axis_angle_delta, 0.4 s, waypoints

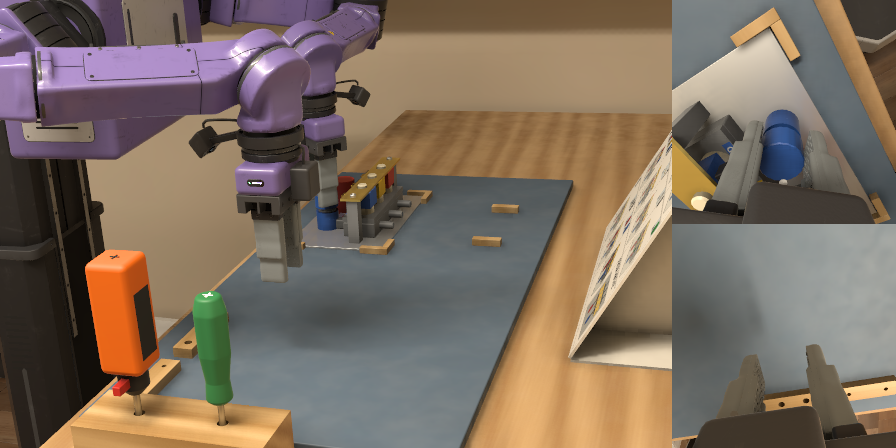R 430 -391 127, 0 0 -100, -6 -100 0, 35. L 350 18 68, 1 0 -100, -71 71 0, 33. Base. Camera 807 -1419 558, -27 90 -34, 96 27 -7

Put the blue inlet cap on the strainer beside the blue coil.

right position: 0.0 0.0 0.0
left position: -0.1 0.9 -0.1; rotation: 0.00 0.00 -1.00 61.2; gripper: 2.3
base: 0.0 0.0 0.0
